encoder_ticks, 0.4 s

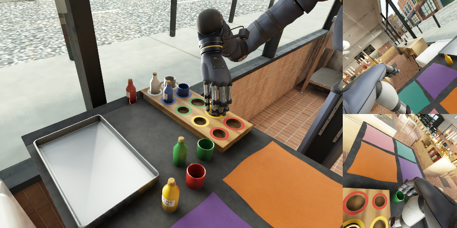R joints 22 32 -5 105 63 -94 -38, 500 -245 140, 0 0 -100, 50 86 0, 72, tips 15 3 124, 21 90 126, 4 90 125, -13 91 122, -27 89 109. L joints 29 16 -3 137 22 -100 11, 509 190 322, 41 -9 -91, -89 19 -42, 96, tips 15 12 123, 21 -106 124, 4 -106 125, -13 -107 122, -28 -104 102. Torso joints 788. Base. Camera 948 45 479, -55 -58 -60, -75 66 4
2299,2411,1991,3243,2768,984,1620,72,15,3,124,21,90,126,4,90,125,-13,91,122,-27,89,109,2374,2230,2009,3611,2302,912,2169,96,15,12,123,21,-106,124,4,-106,125,-13,-107,122,-28,-104,102,788,0,0,2048

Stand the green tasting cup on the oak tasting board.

2409,2388,1915,3104,2827,945,1461,76,15,2,124,21,92,126,4,93,125,-13,91,122,-27,94,107,2374,2229,2009,3611,2303,912,2169,96,15,12,123,21,-106,124,4,-106,125,-13,-107,122,-28,-104,102,788,0,0,2048
